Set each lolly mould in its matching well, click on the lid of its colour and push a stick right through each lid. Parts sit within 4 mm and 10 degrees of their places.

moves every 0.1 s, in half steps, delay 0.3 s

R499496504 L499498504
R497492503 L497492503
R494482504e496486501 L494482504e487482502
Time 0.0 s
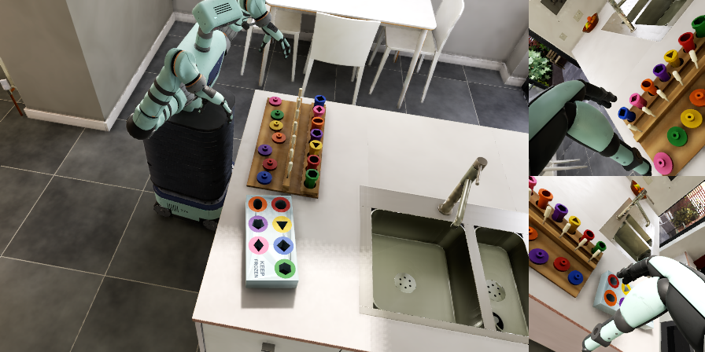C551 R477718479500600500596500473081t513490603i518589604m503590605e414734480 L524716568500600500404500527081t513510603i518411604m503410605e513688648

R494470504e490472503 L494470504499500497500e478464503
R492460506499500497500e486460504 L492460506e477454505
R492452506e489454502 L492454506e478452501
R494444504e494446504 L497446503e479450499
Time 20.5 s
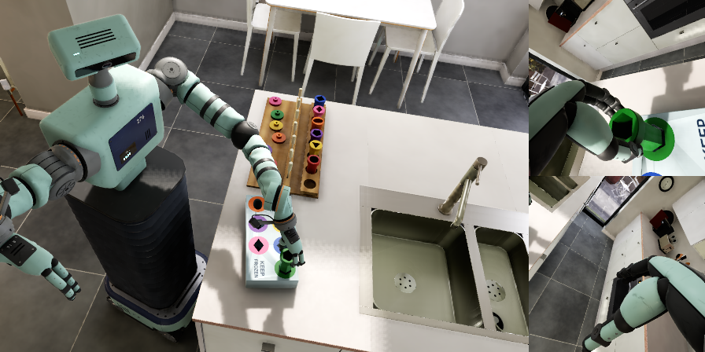C551 R421668316500600500589500455081t513490603i518589604m503590605e351678335 L537761378501600501438500578042t513493604i520438605m506438605e501726467

L499542504
L499542504
L499536504
L499520504
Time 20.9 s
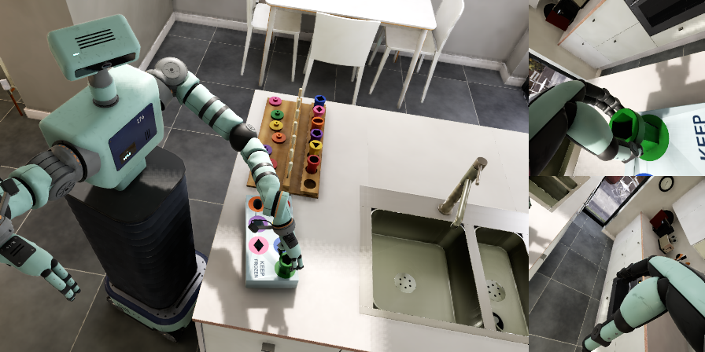C551 R421668316500600500589500455081t513490603i518589604m503590605e351678335 L537767378501600502438499578042t513493604i520438605m506438605e499727466

hold
Lt500488500m500505499
Lt500487499i499506499
Lt500490500i499505499m500504499
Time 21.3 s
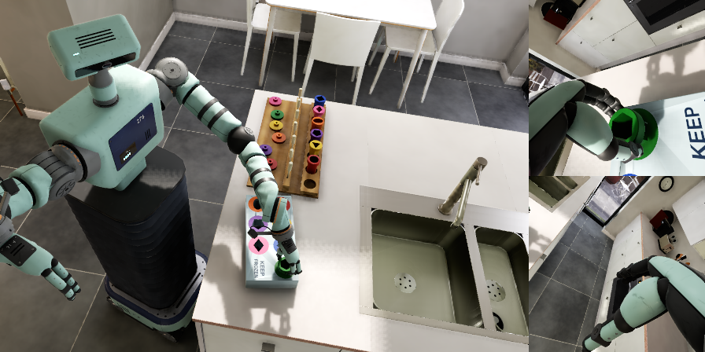C551 R421668316500600500589500455081t513490603i518589604m503590605e351678335 L537773378501600502438499578042t513493604i520438605m506438605e498730466

Lt500497500i500502500m500501500
Lt500501500i500499500m500499500
L499498502t500501500i500498500
Lt500502500i500498500m500498500
Lt500502500i500497500m500497500
Lt500505500i500493500m500492500
Lt500506500i500489500m500489500
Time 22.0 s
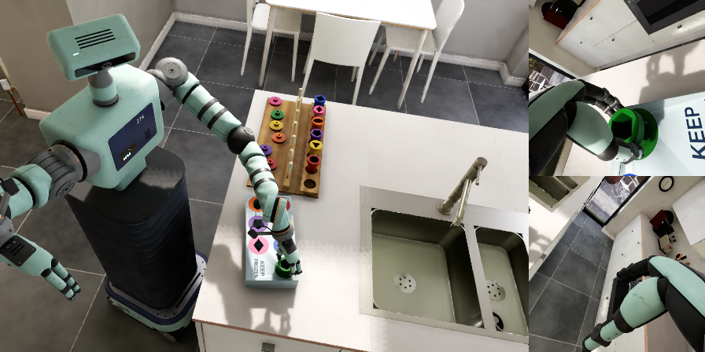C551 R421668316500600500589500455081t513490603i518589604m503590605e351678335 L537774378501600502438499578046t513495604i520437605m506437605e498730465

Lt500503500
Lt499499500i500494500
L499496504
hold
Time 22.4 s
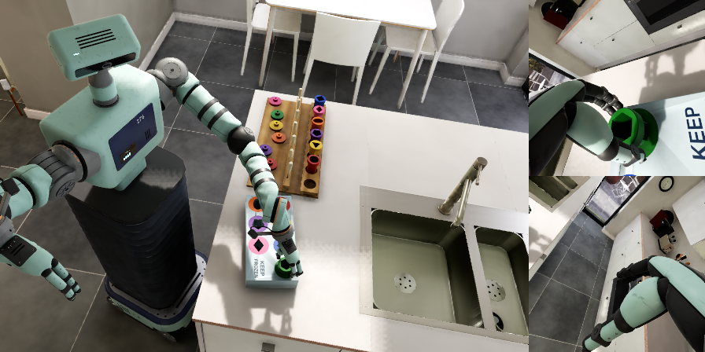C551 R421668316500600500589500455081t513490603i518589604m503590605e351678335 L537774378501600502438499578059t513500604i520428606m506428605e498730465

L500492506t500498500
L503470516
L506450532500496500500t500499500
L513454561498492499500
L522468592498488499500
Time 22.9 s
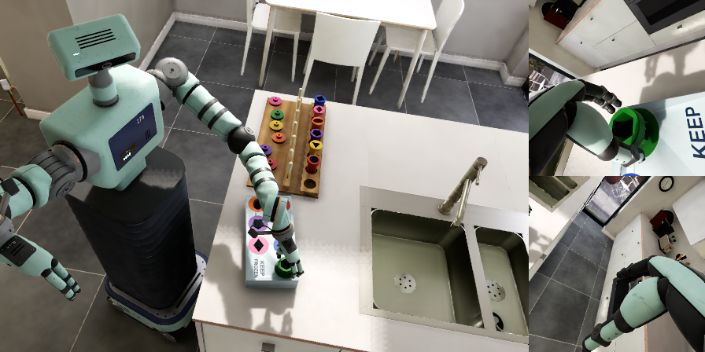C551 R421668316500600500589500455081t513490603i518589604m503590605e351678335 L537773378501600502438499578060t513498604i520425605m506425605e498730466

L527482606499486502500
L529488609499484502500
L529492609500484500500
L527494608502486501500
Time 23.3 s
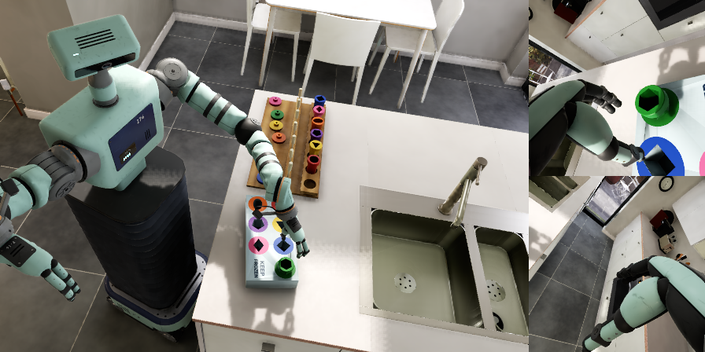C551 R421668316500600500589500455081t513490603i518589604m503590605e351678335 L541764393502600501432500574060t513497604i520425605m506425605e503732478

L527496606501486503500e507500587
L527496606499484502500
L527494608499484502500
L529494609500486500500
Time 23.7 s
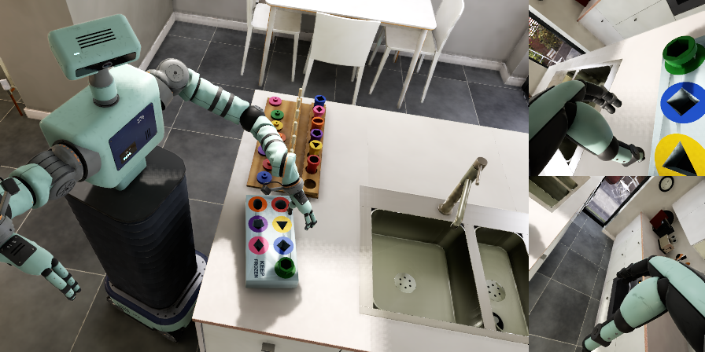C551 R421668316500600500589500455081t513490603i518589604m503590605e351678335 L547763416501600501425500566060t513497604i520425605m506425605e507735498

L529494607500486500500
L527496606502484501500
L527496606502484501500
L526494604500486500500
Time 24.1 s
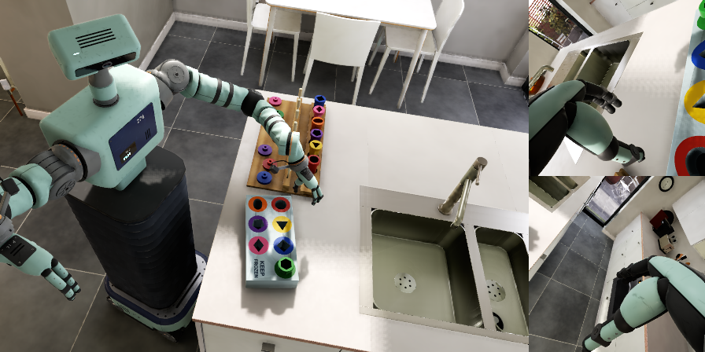C551 R421668316500600500589500455081t513490603i518589604m503590605e351678335 L554762439501600500418501557060t513497604i520425605m506425605e506735517

L525494601500486500500
L525496601500486500500
L525498595500486500500
L523500588500488500500
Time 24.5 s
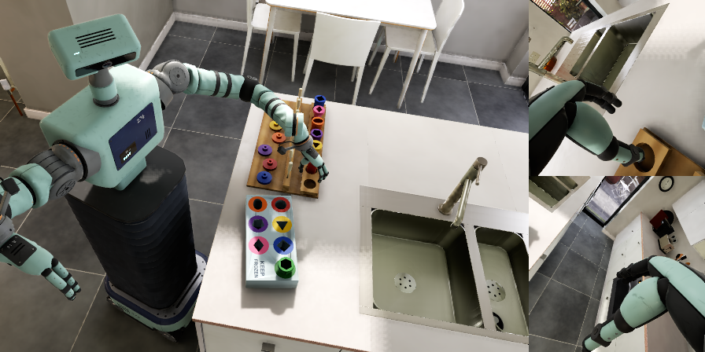C551 R421668316500600500589500455081t513490603i518589604m503590605e351678335 L560762462501600500412501547060t513497604i520425605m506425605e502732533

L519508574500490500500
L515512556500492500500
L506506532
L501500511
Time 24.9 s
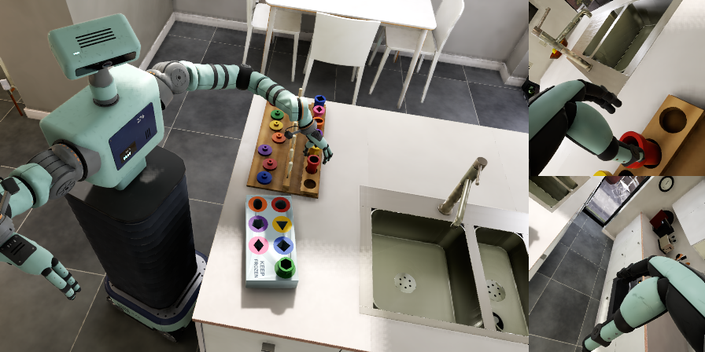C551 R421668316500600500589500455081t513490603i518589604m503590605e351678335 L566762481500600500408501538060t513497604i520425605m506425605e497728546

hold
hold
hold
hold
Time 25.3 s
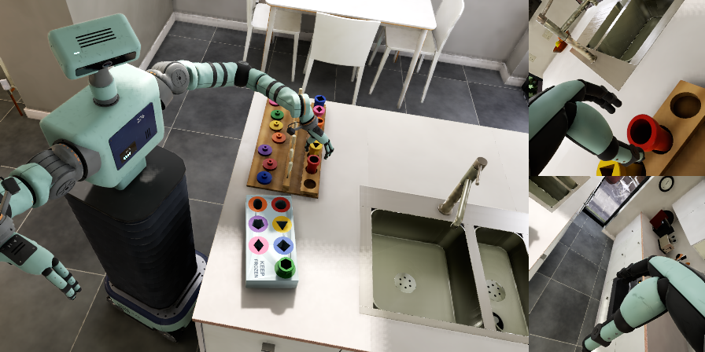C551 R421668316500600500589500455081t513490603i518589604m503590605e351678335 L567764487500600500407500536060t513497604i520425605m506425605e494728549

L494516500
L492536497
L494542498
L498538499
L499522502500498500500
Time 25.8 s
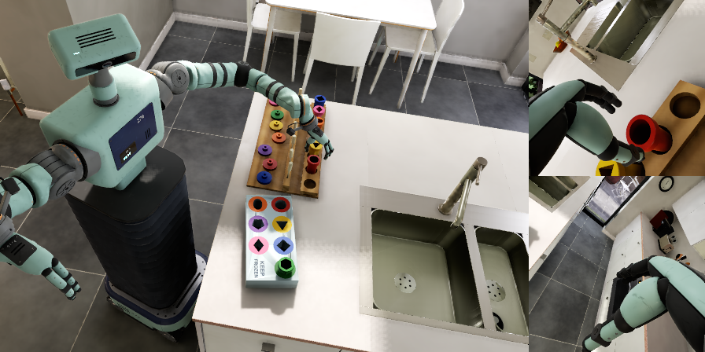C551 R421668316500600500589500455081t513490603i518589604m503590605e351678335 L567765487500600500407500536060t513497604i520425605m506425605e494728549

hold
L497498501
hold
hold
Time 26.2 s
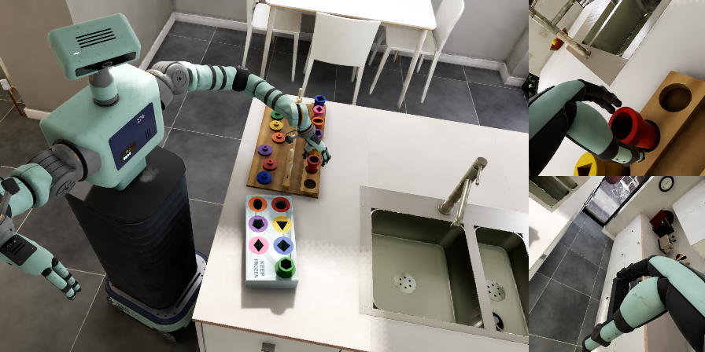C551 R421668316500600500589500455081t513490603i518589604m503590605e351678335 L567773487500600500406500535060t513497604i520425605m506425605e493732548

hold
Lt500495500i500504500m500505500
hold
Lt500495500i500504500m500505500
Lt500495500i500504500m500505500
Lt500495500i500504500m500505500
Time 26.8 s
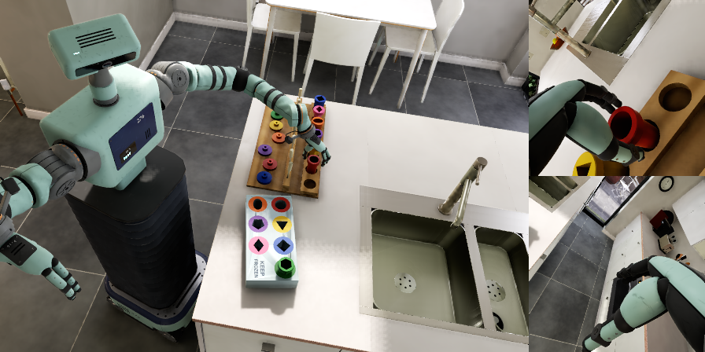C551 R421668316500600500589500455081t513490603i518589604m503590605e351678335 L566773487500600500406500535056t513495604i520426605m506427605e493733548

Li500505500m500505500
Lt500496500i500505500m500505500
Lt500501500i500505500m500499500
Lt500499500i500501500m500501500
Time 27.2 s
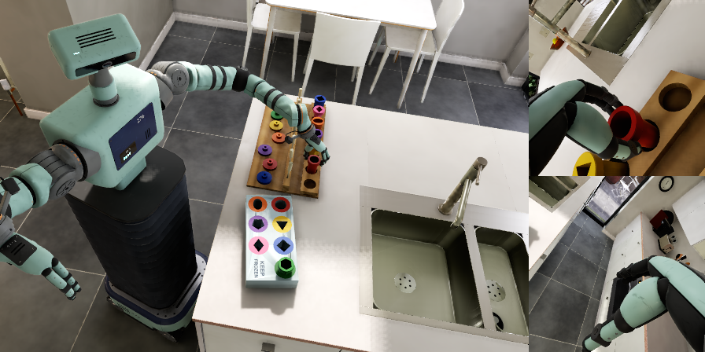C551 R421668316500600500589500455081t513490603i518589604m503590605e351678335 L566773486500600500406500535046t513490604i520431605m506432605e493733548

Lt500494499i500502499m500503499
Lt501487499i499504499m500506499
Lt501484498i499506499m499507498
L497480501t501486499
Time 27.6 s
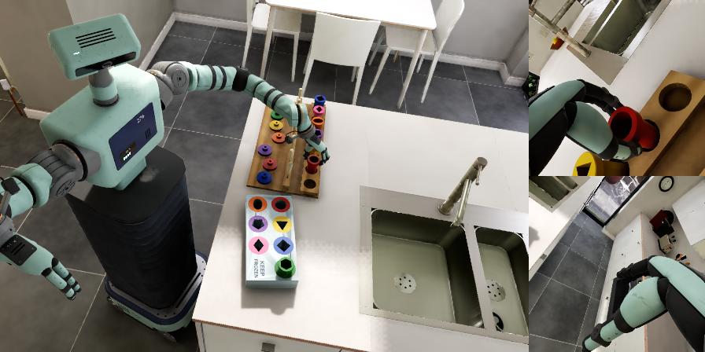C551 R421668316500600500589500455081t513490603i518589604m503590605e351678335 L566773486500600500406500535045t513491605i520434606m506433605e493733548

L497450501t501486498i499507499m500508498
L491430489500502500500
L476424464500506500500t500486498
L459440442500508500500
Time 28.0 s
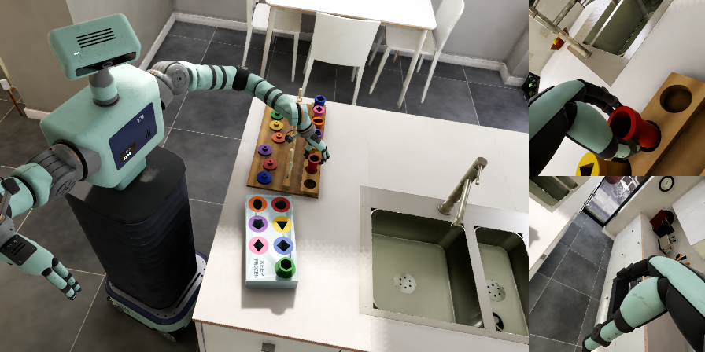C551 R421668316500600500589500455081t513490603i518589604m503590605e351678335 L566771486500600500406500535042t513489604i520434605m505434605e493732548

L448466423500510500500
L442486415500510500500e522514461
L441492412500510500500e521520456
L441492412499512502500e523518451
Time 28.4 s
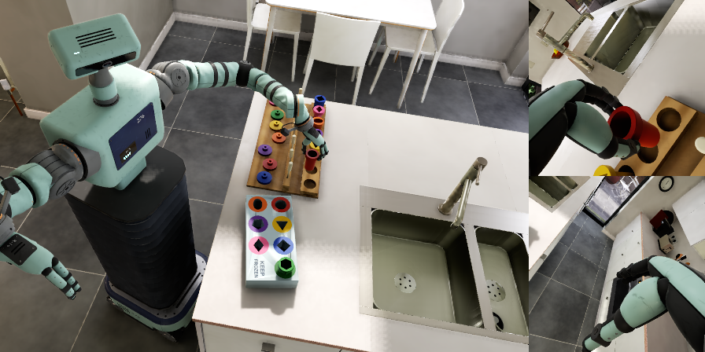C551 R421668316500600500589500455081t513490603i518589604m503590605e351678335 L560758477500600500408500539042t513489604i520434605m506434605e496726547

L440492414499512502500
L440494414498512499500
L443496418498510499500
L452506431499508502500
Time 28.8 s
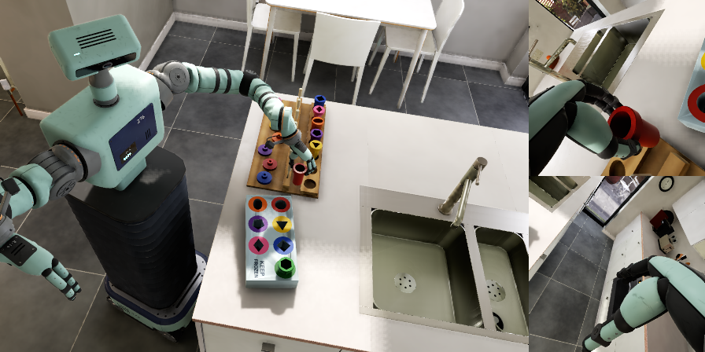C551 R421668316500600500589500455081t513490603i518589604m503590605e352678335 L547756458500600501412500547042t513489604i520434605m506434605e501729538

L465520452499508502500
L479522474
hold
L497500501
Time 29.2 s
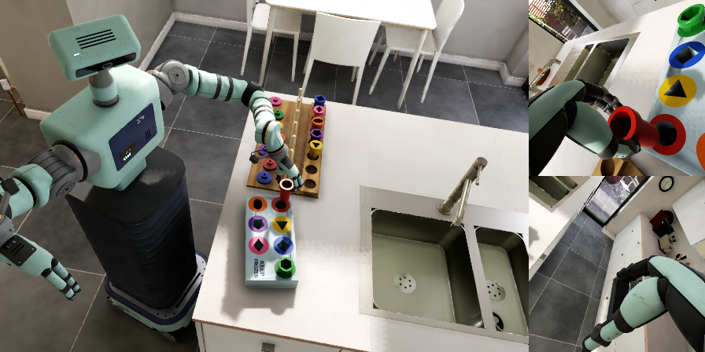C551 R421668316500600500589500455081t513490603i518589604m503590605e352678335 L536757441500600500415500553042t513489604i520434605m506434605e505732526

hold
hold
hold
hold
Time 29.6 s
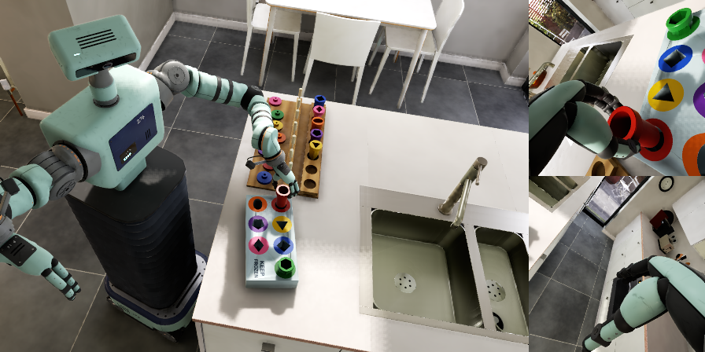C551 R421668316500600500589500455081t513490603i518589604m503590605e352678335 L535760438500600500416500554042t513489604i520434605m506434605e505734523

L501496504
hold
hold
L499498502
hold
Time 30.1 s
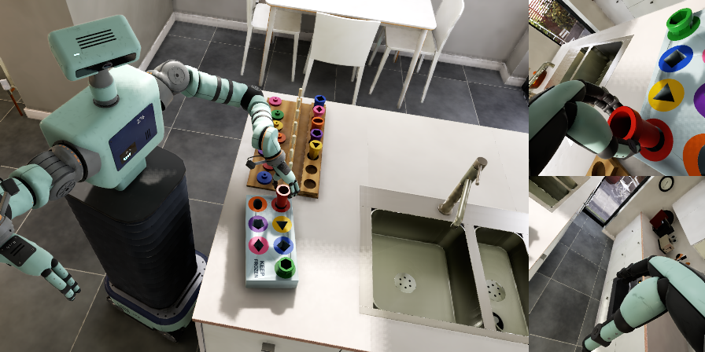C551 R421668316500600500589500455081t513490603i518589604m503590605e352678335 L535760438500600500416500554042t513489604i520434605m506434605e505734523

hold
L497500503
L497504503502500501500
L499506504
L499506504
L499510504
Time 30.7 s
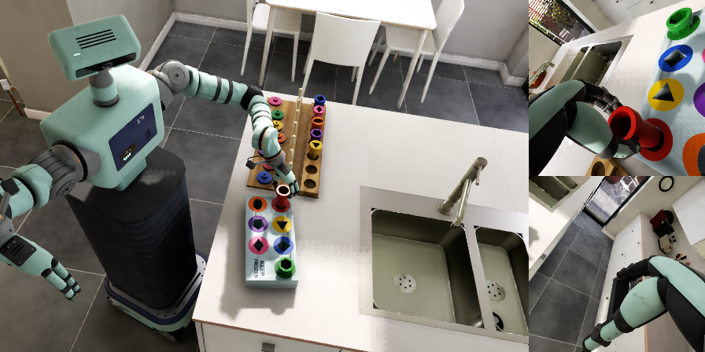C551 R421668316500600500589500455081t513490603i518589604m503590605e352678335 L535760438500600500416500554042t513489604i520434605m506434605e505735523

L499516502
L497532501
L497544503
L499542504
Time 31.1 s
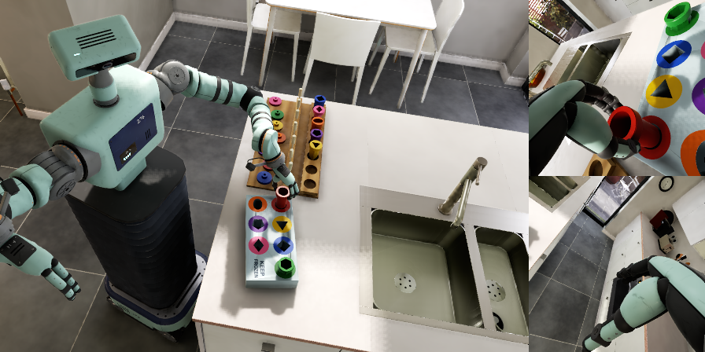C551 R421668316500600500589500455081t513490603i518589604m503590605e352678335 L535763439500600501416499554042t513489604i520434605m506434605e504735523

L499536502
L499520502
hold
hold
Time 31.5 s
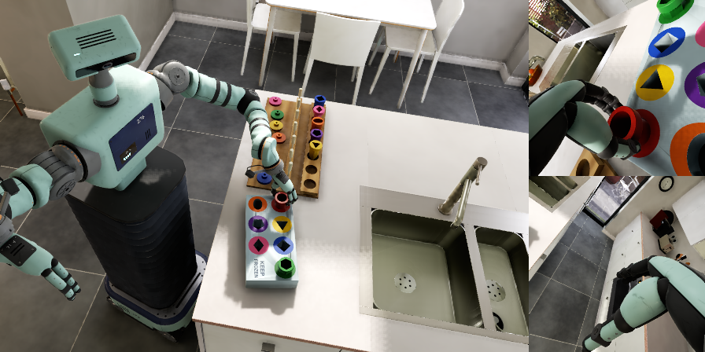C551 R421668316500600500589500455081t513490603i518589604m503590605e352678335 L535772439499600501416499554042t513489604i520434605m506434605e502740524

Lt500493500i500503500m500504500
Lt500501500i500501500m500501500
Li500499500m500499500
Lt500501500i500498500m500498500
Lt500501500i500497500m500497500
Lt500502500i500497500m500497500
Lt500507500i500493500m500493500
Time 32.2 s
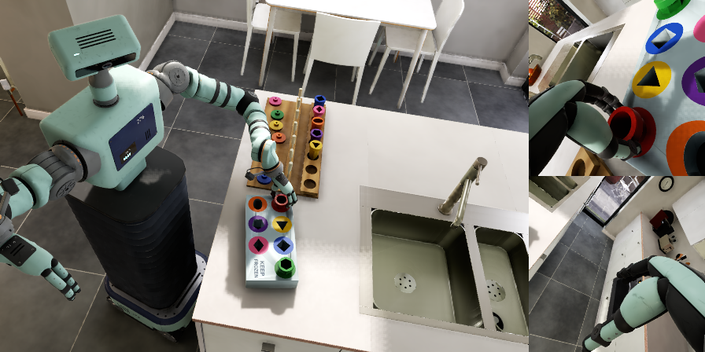C551 R421668316500600500589500455081t513490603i518589604m503590605e352678335 L535774438500600501416499554045t513491605i520433605m506433605e501741524

Lt500506500i500493500
Lm500495500
hold
hold
